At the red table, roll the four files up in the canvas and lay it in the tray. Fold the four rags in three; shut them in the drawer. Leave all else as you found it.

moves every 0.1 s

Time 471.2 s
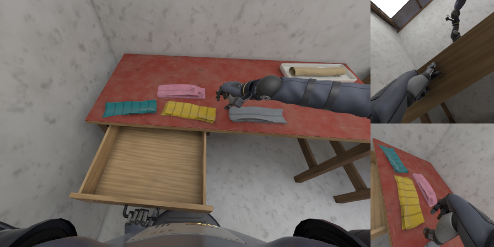C555 R539619361490598514444483581022t515521624i515572625m507544574r490540566l478540559e619552287 L459679266510549587497587451000t564403578i523449564m505451563r488451563l471452576e409615195 E500554

L498504487
L498504487
L498504486
L498504486
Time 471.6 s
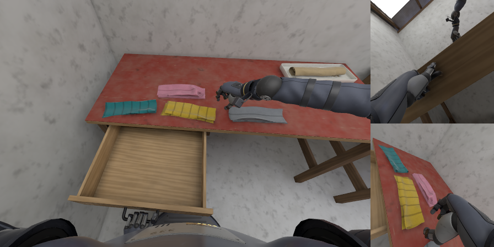C555 R539619361490598514444483581022t515521624i515572625m507544574r490540566l478540559e619552287 L459679264510549587497587451000t564403578i523449564m505451563r488451562l471452576e409614194 E500554

L498504487
L498504487
L498504486
L498504486
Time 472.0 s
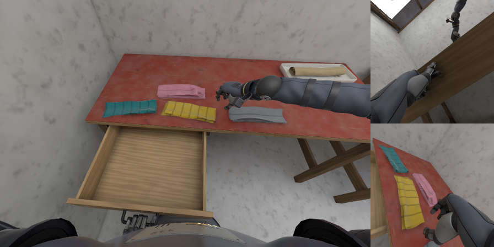C555 R539619361490598514444483581022t515521624i515572625m507544574r490540566l478540559e619552287 L459679261510549587497587451000t564403578i523449564m505451563r488451562l471452576e409614193 E500554

L498504486
L498504485
L497504482
L500501499501500500500
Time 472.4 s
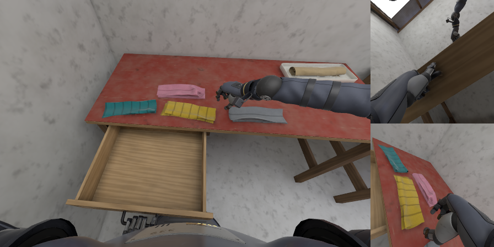C555 R539619361490598514444483581022t515521624i515572625m507544574r490540566l478540559e619552287 L459680260510549586496587451000t563403578i523448564m505451563r488451563l471452576e409614192 E500554

Lm500500497
Lr500500498l500501499
L499501497i500500497m500499497l500501499
Lm500499497
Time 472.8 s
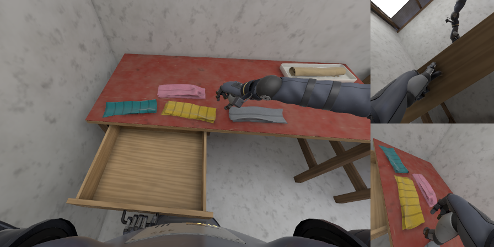C555 R539619361490598514444482581022t515521624i515572625m507544574r490540566l478540559e619552287 L459679262510549586496587451000t564403578i523449563m505452561r488452562l471453575e409614194 E500554

L499501496501499500500r500500498l500501499
Lt499500500i500502503m500501506r500500506l500495506
L499502496t500499500i500502504
Li501500506m500500507r500500506l500495506
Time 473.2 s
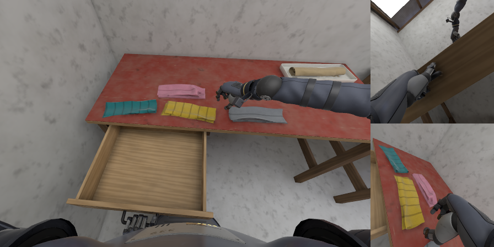C555 R539619361490598514444482581022t515521624i515572625m507544574r490540566l478540559e619552288 L459679262510549586497587451000t563402578i523451566m505453565r488452566l471450579e409614194 E500554

Lt501501500i501499506m500499507r499499507l500494505
Li500499507m500499507r500498507l500495505
Lt500501500i499498507m500499508r500498507l500496504
Li499497507m500498508r500497507l500498504
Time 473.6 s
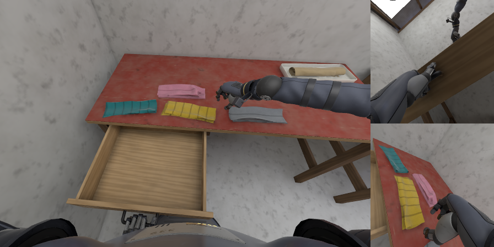C555 R539619361490598514444482581022t515521624i515572625m507544574r490540566l478540559e619552288 L459680261510549587497587451000t563403578i523450574m505452574r488451574l471444585e409614194 E500554

Li499497507m500497508r500496507l500498504
Li499496507m500497508r500496507
Li499498506m500496508r500496507l500498503
Li500502503m500496507r500498506l500498503
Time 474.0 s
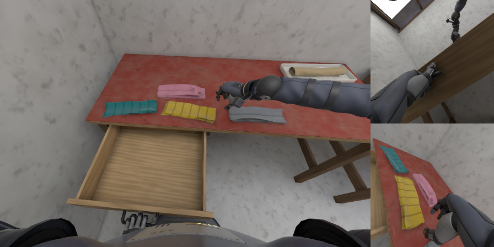C555 R539619361490598514444482581022t515521624i515572625m507544574r490540566l478540559e619552288 L459679261510549587497587451000t563403578i522446583m505448584r488446583l471442589e409614194 E500554

Li500505502m500498506r500499505l500498503
Li499505502m500499505r500500504l500498503
Li500503503m500500505r500500504l500498503
Li500502503m500500505r500500504l500498503
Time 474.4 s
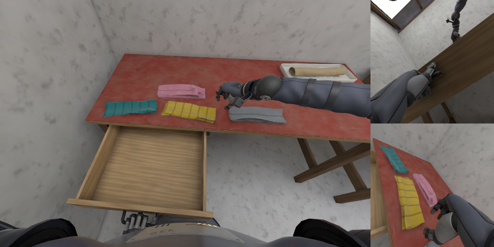C555 R539619361490598514444482581022t515521624i515572625m507544574r490540566l478540559e619552288 L459679261510549587497587451000t564403578i521452586m505446592r488445589l471439593e409614194 E500554

Li500501504m500500505r500500504l500498503
Li500501504m500500505r500499504l500498503
Li500500504m500500505r500499504l500497503
Lt501502502i501481511m500477512r499482512l497494497
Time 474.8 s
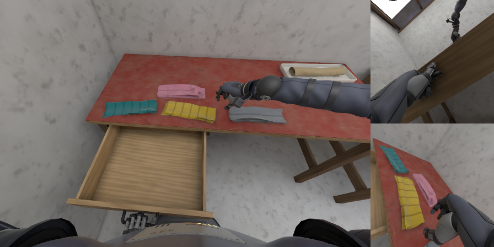C555 R539619361490598514444482581022t515521624i515572625m507544574r490540566l478540559e619552288 L459679261510549587497587451000t564403578i522453591m505446599r488445595l471436597e409614194 E500554

L500501500t501502503i501470513m500470512r499483510
L500500500t501502503m500473508r500485507
L500499503501499501500i501485504m500475507r500490502l499499497
L500499505t499500500i501493501m500480505
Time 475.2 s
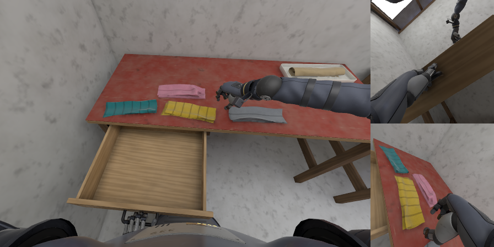C555 R539618361490598515444482581022t515521624i515572625m507544574r490540566l478540559e619552288 L459680260509548587496588452000t565405581i523424604m505426607r487426605l468431593e410614194 E500554

Lt500499499m500481504
L500499505500500500500m500480504l500501498
L500498505m500480504
L501498505500499501500m500480504
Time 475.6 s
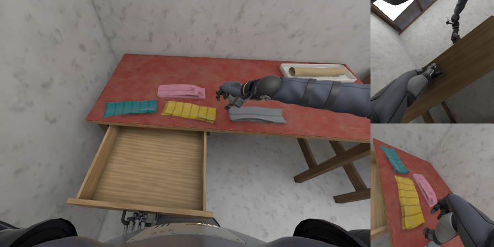C555 R539618361490598514444482581022t515521624i515572625m507544574r490540566l478540559e619552288 L459680259510547588496588453000t565404580i523420605m505420609r487422606l468430592e410614194 E500554

L501498505m500481504l500502498
L500498504m500481504l500503497
L500497504500498501500
hold
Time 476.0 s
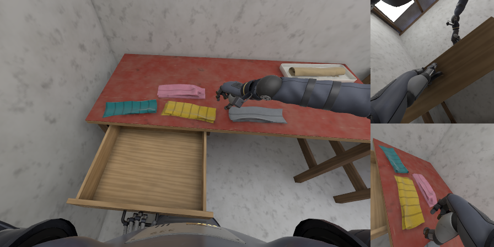C555 R539619361490598514444482581022t515521624i515572625m507544574r490540566l478540559e619552288 L459679259510546588496589454000t565404580i523420605m505416611r487422606l468429593e410614194 E500554

Ll500504496
hold
Lm499484503l500505496
Ll500505495
Lm500490502l501491500
Ll503493502
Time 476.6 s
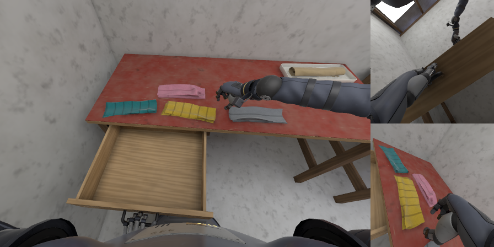C555 R539619361490598514444482581022t515521624i515572625m507544574r490540566l478540559e619552288 L459679259510545589496589455000t565404580i523420605m505416611r487422606l468426593e410614194 E500554

Ll504504503
L501499505498498501500l503504503
Ll501505503
Ll499505503
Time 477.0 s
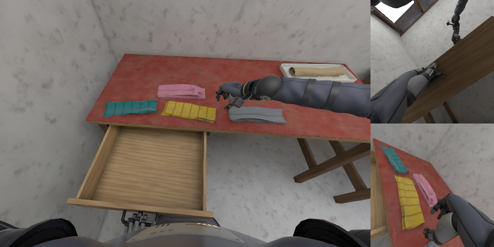C555 R539619361490598514444482581022t515521624i515572625m507544574r490540566l478540559e619552288 L459679258508546589496589454000t565404580i523420605m505414612r487422606l472428597e410614193 E500554

Ll497505503
Ll497505503
L500501505l497506503
Ll499505502
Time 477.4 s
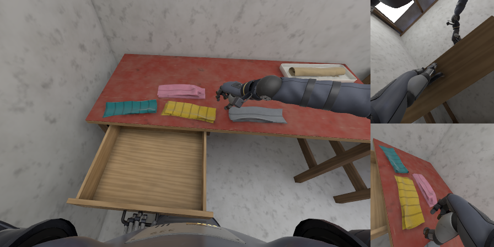C555 R539619361490598514444482581022t515521624i515572625m507544574r490540566l478540559e619552288 L459679258508546589496589454000t565404580i523420605m505414612r487422606l468434602e411614193 E500554

Ll502505502
Ll504505502
Ll504503502
Ll503500502
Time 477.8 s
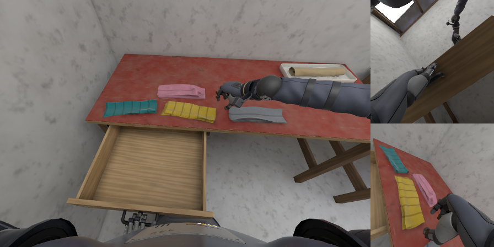C555 R539619361490598514444482581022t515521624i515572625m507544574r490540566l478540559e619552288 L459679258508546589495589454000t565404580i523420605m505414612r487422606l472434605e410614193 E500554

Ll502494502
Ll501489501
L501501505498500500500l500487500
L501501505l498488500
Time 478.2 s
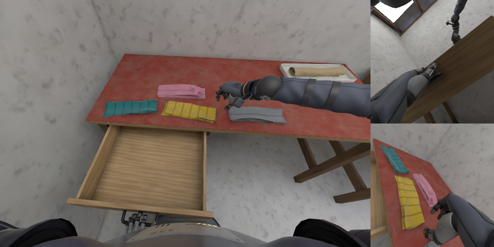C555 R539619361490598514444482581022t515521624i515572625m507544574r490540566l478540559e619552288 L459679258508546588495589454000t565404580i523420605m505413612r487422606l472422606e410614193 E500554

Ll498495501
L501501505l498499501
Lm500492502l498500501
L501501505498500499500l499498501
hold
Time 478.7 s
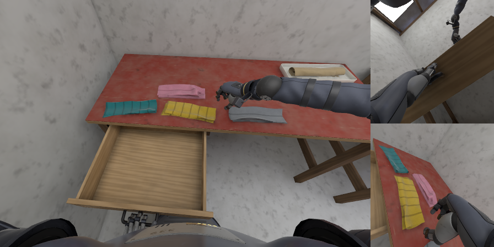C555 R539619361490598514444482581022t515521624i515572625m507544574r490540566l478540559e619552288 L459679258508547588496588453000t565404580i523420605m505412613r487422606l470417607e411614193 E500554

Ll500497501
Lm500493501l500497500
Ll499496500
L500499505l499495499
L500496504
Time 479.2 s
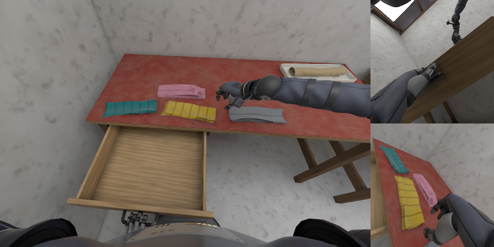C555 R539619361490598514444482581022t515521624i515572625m507544574r490540566l478540559e619552288 L459678258508547588496588453000t565404580i523420605m505411613r487422606l469411608e410614193 E500554

L500492503m500492501l500498500
L500487502
L500483500m500492501
L500478500
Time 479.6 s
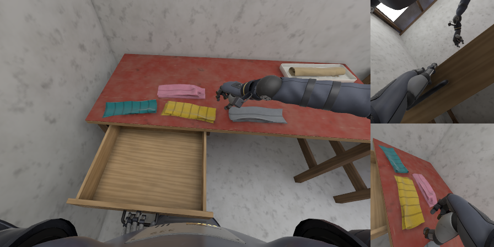C555 R539619361490598514444482581022t515521624i515572625m507544574r490540566l478540559e619552288 L459672257508548588496588453000t565404580i523420605m505407614r487422606l469409608e407610191 E500554

L499472500m500494501e485482489
L499467500499500500500m500494501
L500464501498500500500m500494501
L500463502498500501500l499500501
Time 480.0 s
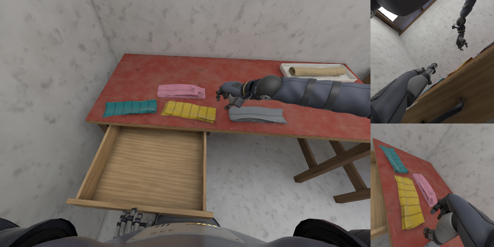C555 R539619361490598514444482581022t515521624i515572625m507544574r490540566l478540559e619552288 L459657257508550586496587450000t565404580i523420605m505400615r487422606l469409608e400602186 E500554

L501464505498500501500l499502501
L502467513496500500500l499502501
L504473523494500500500e485490506
L505480531493500500500e488498511
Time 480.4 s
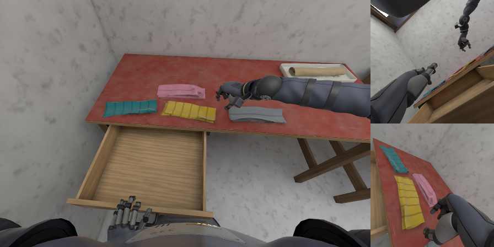C555 R539619361490598514444482581022t515521624i515572625m507544574r490540566l478540559e619552288 L460644265507556582495583444000t565404580i523420605m505400615r487422606l468411609e392595187 E500554

L506485535492500500500
L506486536492500501500
L506486536492500501500
L506486536492500501500
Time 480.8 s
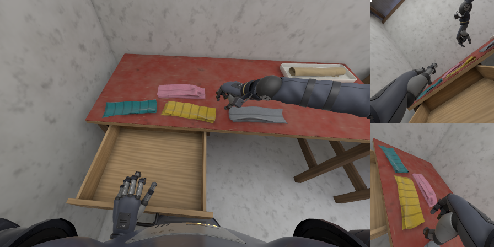C555 R539619361490598514444482581022t515521624i515572625m507544574r490540566l478540559e619552288 L463638280506566574494575434000t565404580i523420605m505400615r487422606l468411609e392597189 E500554

L506487537491500501500
L505489538490500501500
L505490538490501500500
L506491538490501500500e512531528
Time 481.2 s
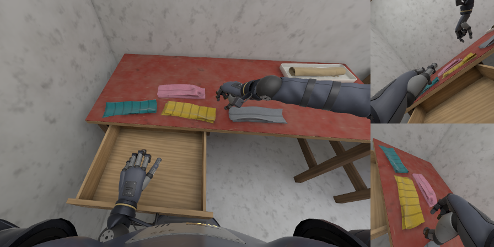C555 R539619361490598514444482581022t515521624i515572625m507544574r490540566l478540559e619552288 L465633296506577564493564424000t565404580i523420605m505400615r487422606l468411609e400605191 E500554

L506492539489501501500e506534545
L506493539488501502500e505533555
L507494539488502502500e507529560
L507494538488502501500e509525562
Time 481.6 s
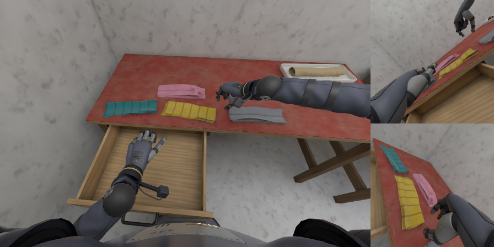C555 R539619361490598514444482581022t515521624i515572625m507544574r490540566l478540559e619552288 L468630313505587550490550414000t565404580i523420605m505400615r487422606l468411609e403620213 E500554

L507493538489501501500e512520563
L507493537489501501500
L506493536489501501500
L505494532491501501500
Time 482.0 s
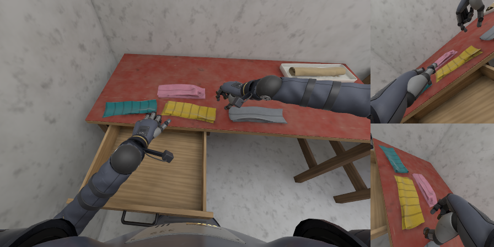C555 R539619361490598514444482581022t515521624i515572625m507544574r490540566l478540559e619552288 L470626329504594535488535407000t565404580i523420605m505400615r487422606l468411609e409626240 E500554

L505495527492501500500
L504496521494501500500
L502496517495501500500
L501498512
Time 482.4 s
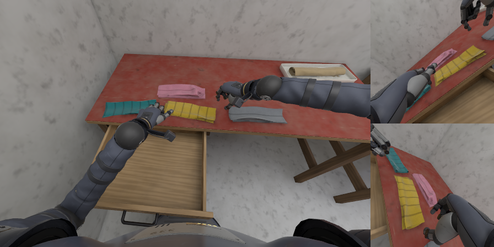C555 R539619361490598514444482581022t515521624i515572625m507544574r490540566l478540559e619552288 L472624337504597526487526404000t565404580i523420605m505400615r487422606l468411609e414626254 E500554

L501499508498500500500
hold
hold
hold
L500501500
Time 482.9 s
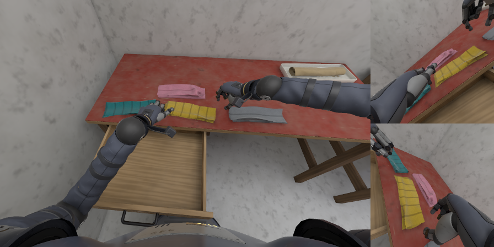C555 R539619361490598514444482581022t515521624i515572625m507544574r490540566l478540559e619552288 L472624339504597524487525404000t565404580i523420605m505400615r487422606l468411609e416626257 E500554

Lt504506504i499498505m500503500
Lt512531520i497491515m499519498r500508498l500504501
Lt500562537i494482518m500544482r501525487l503524500
Lt467586540i494482513m501548470r502534475l509548482
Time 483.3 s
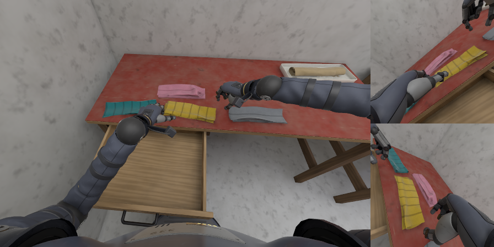C555 R539619361490598514444482581022t515521624i515572625m507544574r490540566l478540559e619552288 L472624339504597524487525404012t573446608i519405622m504433606r487439598l468427610e416626257 E500554

Lt447578525i495486505m502534467r503527467l511545458
Lt453546509r502514474l514521455
Lt476525498i499497500m501504491l506501472
Lt487510497m501502494l499497489
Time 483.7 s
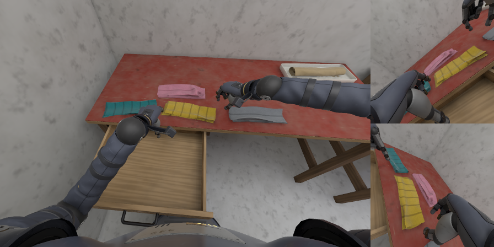C555 R539619361490598514444482581022t515521624i515572625m507544574r490540566l478540559e619552288 L472624339504597524487525404069t521509624i516394624m506455578r490460568l479462564e416626257 E500554

Lr500500498l500500497
Rt501501500i500499500 Lt495492501i499505502l500500497
R499502500500502500500t501508499i501493499m500500499r500500499 L500502502t498484501i499512501r500500499
R499503500500504500500t500503500i499497500m500500501r500499500 L500502505t500485501
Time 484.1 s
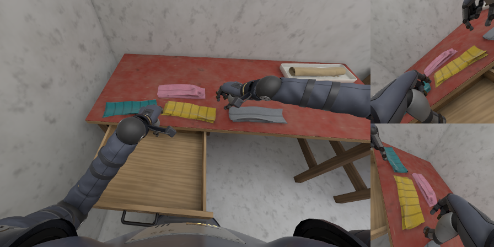C555 R539619361490598514446483582016t515525624i516569625m507543573r490540566l478540559e619553288 L472625339504597524487525404054t515500625i515405626m507457575r490460566l478461560e416626257 E500554

R498504500500505500500t500509499i500492499m500500499r500500499 L501503508499500501500t500489500i500511500
R497505500500507500500t499498501i499502501m499500500 L502503511t500488500i500511500
R496507500499509500500t500498500i500501500m499500500r500501500 L502503514499501500500t499487500i500512500
R495507500499511500500m500500501r500500501 L502504516499501500500t500488500i500511500
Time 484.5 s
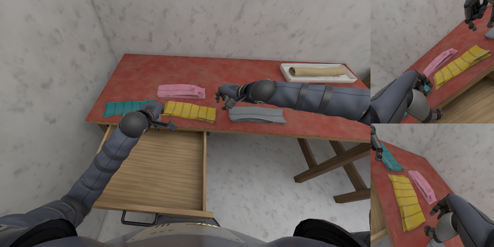C555 R538621361492599515456483588016t515525624i515568625m506543574r490541566l478540559e618556289 L473626345503597523486523404033t515485625i515419626m507457575r490460566l478461560e417625261 E500554

R495508500500513499500t500499500 L502505518498500500500t500490500i500511500
R495508501500514499500l501499501 L503505519498500500500t500492500i500511500
R495508501500514500500 L502505521499501501500t500496499i501507499m500500499l500500499
R494508500500514500500 L502505520498501501500t500501500i500502500
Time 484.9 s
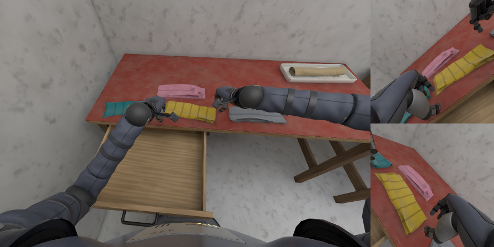C555 R536624361495599516475484595016t515525624i515568625m506543574r490540567l479539560e614561292 L474628353502598520485520403019t515477624i515430625m507457574r490460566l478461560e420624267 E500554

R494509500499514500500 L503505520t500498499i500504499
R494509500499514500500e486506512 L503505520499500500500t501486497i501515497m500500498r500500498l501499498
R495509501500514499500 L503506520498501500500t500497500i500501500m500500501r501500500l501500500
R495508501500514499500 L502505520t501492499i501507499m500500499r500500499l501500500
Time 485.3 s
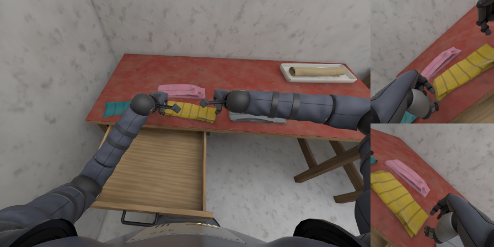C555 R534628362499599515496485599016t515525624i515568625m506543574r490540567l479539560e608565297 L475630362502599517484517403009t515470623i516436624m507457574r490460565l479461559e423621273 E500554

R494509500499513500500 L502505520499500500500t499506502i499493502m500500501r500500501l500500501
R494509500499513500500 L502505519498500500500t500504501l500500501
R495508500499513500500 L503505517
R496510500499511500500 L502506515499501501500
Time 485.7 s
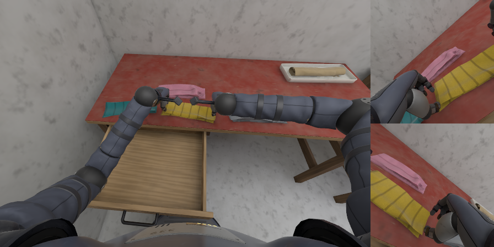C555 R531631362501599514516486598016t515525624i515568625m506543574r490540567l479539560e602569301 L476632370502599514483515402015t515474624i515432626m507457574r490460566l479461560e426619279 E500554

R497512500500508499500 L501510512t500501500
R498513500500506499500 L501511508e500497503
R499512500 L501511503
R500509500 L500509501
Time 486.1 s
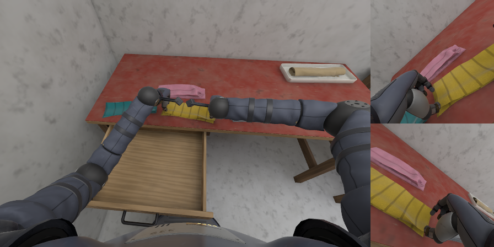C555 R531636362503599513522486596016t515525624i515568625m506543574r490540567l479539560e598573303 L477636373502599514483514403016t515475624i515432626m507457574r490460566l479461560e427618281 E500554

hold
hold
R500501500 L500501499
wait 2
R499504498 L500504499
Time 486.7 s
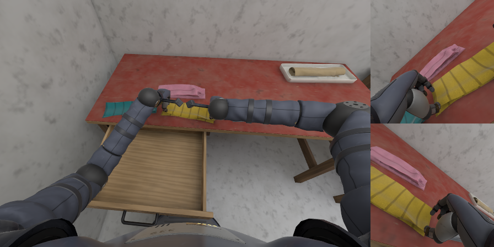C555 R531637362503599514522486596016t515525624i515568625m506543574r490540567l479539560e597573303 L477637373502599514483514403016t515475624i515432626m507457574r490460566l479461560e427618280 E500554

R499508496 L500507497
R499510495 L500510496
R499510496e499502500 L500510497
R499511498 L500511499
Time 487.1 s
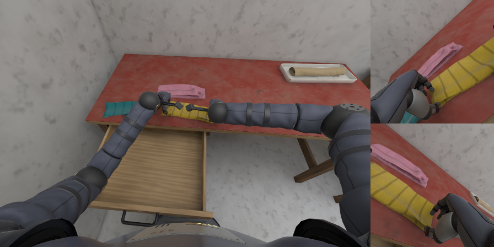C555 R530641360503599513522486597016t515525624i515568625m506543574r490540567l479539560e597575302 L477640372502599514483514403016t515475624i515432626m507457574r490460566l479461560e426619278 E500554

R500511501 L500512501
R501511503 L500511503
R501509503 L501508503
R500505502 L501505502
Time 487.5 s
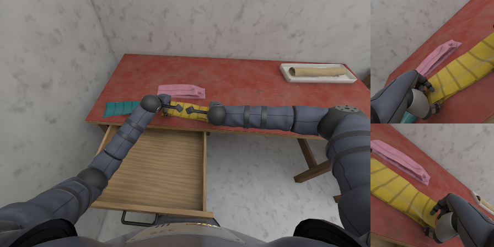C555 R531645361503599513522486596016t515525624i515568625m506543574r490540567l479539560e596577302 L477644372502599514483514403016t515475624i515432626m507457574r490460566l479461560e427620278 E500554

L500502501
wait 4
R500502500t501499500 L500503500
R500503501
R500504501 L500504500
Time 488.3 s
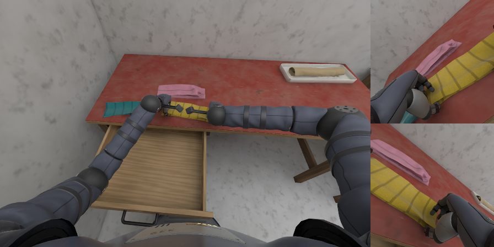C555 R530645361503599514522486596016t515525624i515568625m506543574r490540567l479539560e596577303 L477645373502599514483514403016t515475624i515432626m507457574r490460566l479461560e427620278 E500554

R500505500 L500505501
Lt500501500
Rt502499501
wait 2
R500504502501500500500t501504500i500496500 L500505501t500496501i500506500
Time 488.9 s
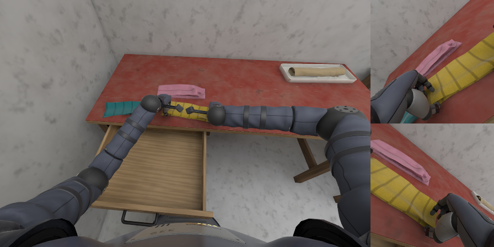C555 R530645362503599514522486597016t515525624i515568625m506543574r490540567l479539560e596577303 L477645373502599514483514403016t515475624i515432626m507457574r490460566l479461560e427620279 E500554

R501505503503500499500 L500505503502500499500
R501505504504500499500t501505500 L500505504504500499500t500495500i500507500
R501504504504500499500t500505500i500496500 L500506504505500499500t500493500i501507500
R501504505505500499500t500504500i500496500 L501506505505500499500t500493500i501507500
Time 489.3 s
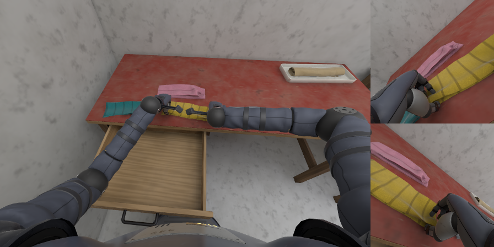C555 R531645363504598518522481596010t515529624i515564625m506543574r490540567l479539560e596578303 L477645375503598519483519403009t515471625i515439626m507457574r490460566l479461560e427621278 E500554

R501504504505500498500t500504500i500496500 L500505504505500500500i501507500
R501504504506500498500t500504500i500496500 L500505503506500500500t500493499i501508499
R501504504507500498500t500504500i500496500 L500505503507500499500t500491499i501509498
R502505503510501498500t500504500i501496500 L500505504510500498500t500493499
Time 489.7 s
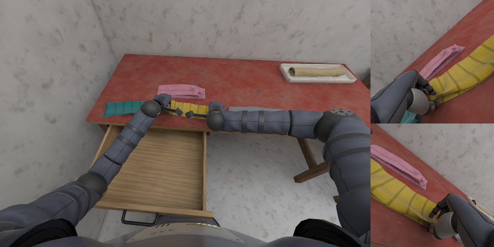C555 R531645364506596527521472594002t515535624i516559625m506543574r490540567l479539560e595580302 L478644376504596527483528405004t514469626i516443627m507457574r490460566l479461560e427622275 E500554

R501505503513500497500t500504500i501496500 L499506503513499498500t502486496i503514496m500500499r500500499l500500499
R500504502511500497500i501496500 L499506501511500498500t503476492i504524491m500500497r500500497l500500497
R501504502506500498500t499503500i500495500 L500505501506500499500t504470488i506529486l501500497
R501505502t500504500i500494500 Lm500500497r500500497l501499497
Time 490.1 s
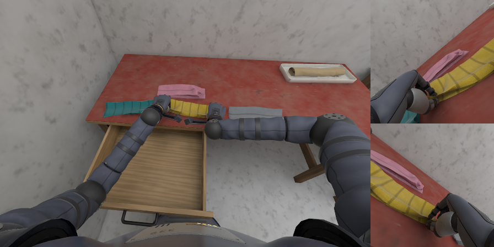C555 R531645365509591540520459589000t515538624i516557626m506543574r490540567l479539560e594583301 L478644377507591541484541410000t515465625i518449626m507457571r490460564l479461557e427625269 E500554

Ri501493499 L500505501i504526487m500500497r500500497l501499497
Rt500505500i501495499 L500505501m500500497
R501506501t501507498i502489497r500500499l500500499 Lm500500497r500500497l500500498
Rt502517494i504479492m500500497r500500497l500500498 Lm500500497r500500497l500500498
